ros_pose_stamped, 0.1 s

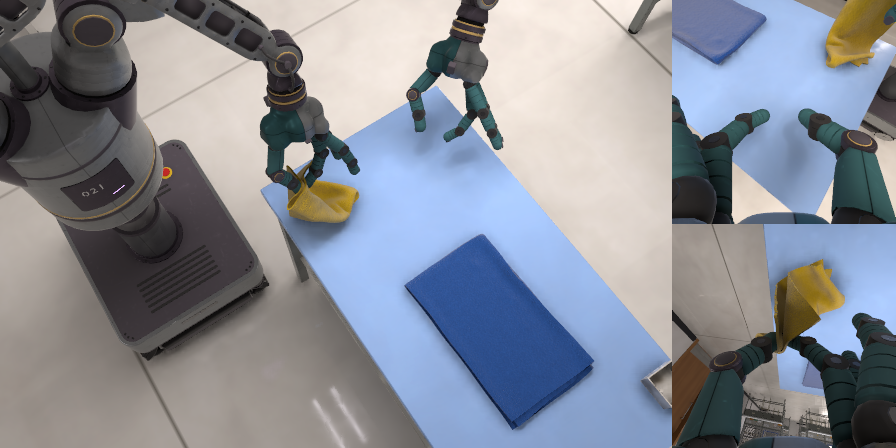R 437 428 982, 35 -16 -93, 0 99 -17, 1, tips 0 -18 233, 37 125 233, 0 11 235, -37 124 232. L 462 816 893, 41 -59 -69, -82 -57 1, 49, tips 0 40 231, 37 -164 206, 0 -38 234, -37 -161 209. Camera 1093 176 2396, -34 17 -93, 54 84 -5
right_pose: {position: {x: 0.4372, y: 0.4280, z: 0.9822}, orientation: {x: -0.014, y: 0.981, z: -0.082, w: 0.175}}
right_gripper: {position: 0.0015}
right_thumb: {thumb_x: 0.0000, thumb_y: -0.0183, thumb_z: 0.2334}
right_index: {index_x: 0.0368, index_y: 0.1245, index_z: 0.2326}
right_middle: {middle_x: 0.0000, middle_y: 0.0114, middle_z: 0.2347}
right_ring: {ring_x: -0.0368, ring_y: 0.1239, ring_z: 0.2323}
left_pose: {position: {x: 0.4625, y: 0.8157, z: 0.8931}, orientation: {x: 0.816, y: -0.424, z: 0.346, w: 0.184}}
left_gripper: {position: 0.0495}
left_thumb: {thumb_x: 0.0000, thumb_y: 0.0402, thumb_z: 0.2315}
left_index: {index_x: 0.0368, index_y: -0.1645, index_z: 0.2065}
left_middle: {middle_x: 0.0000, middle_y: -0.0376, middle_z: 0.2345}
left_ring: {ring_x: -0.0368, ring_y: -0.1614, ring_z: 0.2093}

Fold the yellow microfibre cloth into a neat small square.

right_pose: {position: {x: 0.4362, y: 0.4111, z: 0.9654}, orientation: {x: -0.009, y: 0.983, z: -0.054, w: 0.174}}
right_gripper: {position: 0.0000}
right_thumb: {thumb_x: 0.0000, thumb_y: -0.0016, thumb_z: 0.2262}
right_middle: {middle_x: 0.0000, middle_y: -0.0098, middle_z: 0.2255}
right_ring: {ring_x: -0.0369, ring_y: 0.1230, ring_z: 0.2323}
left_pose: {position: {x: 0.4626, y: 0.8158, z: 0.8931}, orientation: {x: 0.817, y: -0.424, z: 0.346, w: 0.183}}
left_gripper: {position: 0.0500}
left_thumb: {thumb_x: 0.0000, thumb_y: 0.0405, thumb_z: 0.2314}
left_index: {index_x: 0.0369, index_y: -0.1644, index_z: 0.2065}
left_middle: {middle_x: 0.0000, middle_y: -0.0379, middle_z: 0.2346}
left_ring: {ring_x: -0.0369, ring_y: -0.1644, ring_z: 0.2063}
